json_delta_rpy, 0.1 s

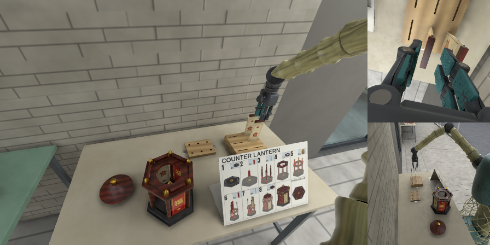R 735 -635 247, 1 0 -100, 100 -3 1, 34. Base. Head -15 37. Camera 134 -24 764, 77 -20 -61, -26 -97 0

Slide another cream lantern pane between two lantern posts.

{"arm": {"position": {"x": -0.6, "y": 0.3, "z": -6.6}}}
